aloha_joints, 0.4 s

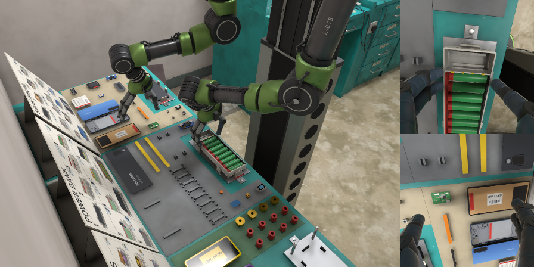R joints 18 -12 96 -11 -113 -20, 322 -314 892, 14 -1 -99, 99 1 14, 126, tips 0 -75 145, 12 74 147, -12 74 146. L joints -64 -2 78 36 -95 61, 160 -94 855, 0 0 -100, -100 0 0, 71, tips 0 45 145, 12 -44 147, -12 -44 147. Torso joints 833. Base. Camera 695 623 1670, -42 -61 -67, -83 56 2
[-1.124, -0.032, 1.354, 0.622, -1.652, 1.067, 0.57, 0.000, 0.045, 0.145, 0.012, -0.044, 0.147, -0.012, -0.044, 0.147, 0.312, -0.214, 1.668, -0.191, -1.975, -0.349, 1.00, 0.000, -0.075, 0.145, 0.012, 0.074, 0.147, -0.012, 0.074, 0.146, 0.833, 0.000, 0.000, 0.000]

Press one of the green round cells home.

[-1.022, 0.016, 1.320, 0.589, -1.719, 0.993, 0.57, 0.000, 0.045, 0.145, 0.012, -0.044, 0.147, -0.012, -0.044, 0.147, 0.312, -0.213, 1.668, -0.192, -1.975, -0.349, 1.00, 0.000, -0.075, 0.146, 0.012, 0.073, 0.147, -0.012, 0.074, 0.147, 0.833, 0.000, 0.000, 0.000]
